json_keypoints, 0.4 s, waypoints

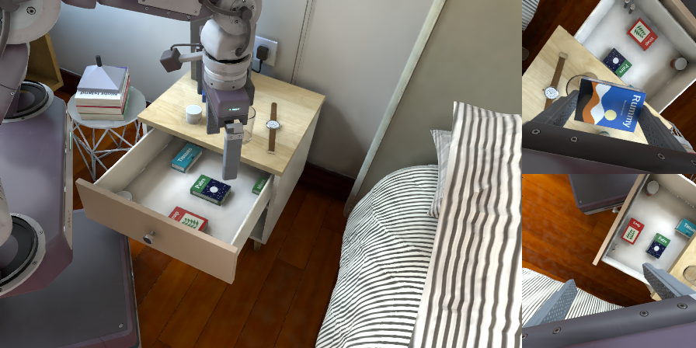R 425 -89 375, 0 0 -100, 0 100 0, 110. L 501 185 312, 0 0 -100, -97 22 0, 95. Camera 282 -576 841, 30 63 -71, 94 -31 12
{"right": {"points": [425.5, -88.8, 495.2, 425.5, -153.8, 375.2, 425.5, -23.8, 375.2]}, "left": {"points": [501.1, 185.2, 432.0, 444.4, 197.6, 312.3, 556.7, 171.8, 311.8]}}

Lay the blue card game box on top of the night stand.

{"right": {"points": [425.4, -88.8, 495.2, 425.4, -153.8, 375.2, 425.5, -23.8, 375.2]}, "left": {"points": [555.0, 259.6, 409.7, 498.6, 262.3, 289.7, 611.4, 256.9, 289.8]}}
